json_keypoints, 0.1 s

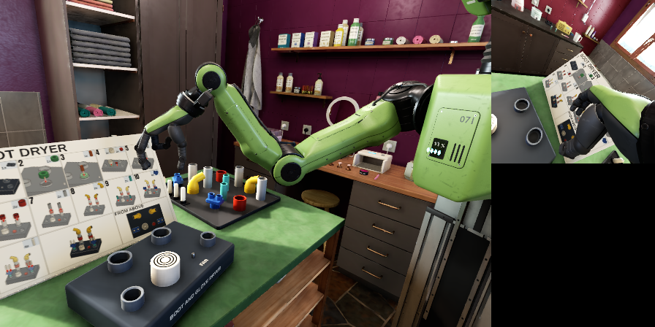R 664 -256 234, -1 0 -100, 96 -29 -1, 64, tips 15 7 124, 24 86 126, 6 86 125, -10 40 66. Base. Camera 683 359 431, -32 -90 -30, -95 32 7
{"arm": {"points": [666.0, -256.2, 354.1, 624.3, -244.1, 234.7, 704.3, -268.0, 233.5], "thumb": [15.2, 7.5, 124.5], "index": [24.2, 86.3, 125.6], "middle": [6.0, 85.8, 125.3], "ring": [-10.0, 40.2, 65.7]}, "base": [0.0, 0.0, 0.000]}

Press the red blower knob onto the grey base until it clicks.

{"arm": {"points": [658.5, -311.3, 357.9, 619.2, -294.2, 238.3, 694.4, -329.5, 237.5], "thumb": [15.3, 7.1, 124.5], "index": [23.7, 86.5, 125.5], "middle": [6.0, 85.7, 125.3], "ring": [-10.0, 40.5, 65.0]}}
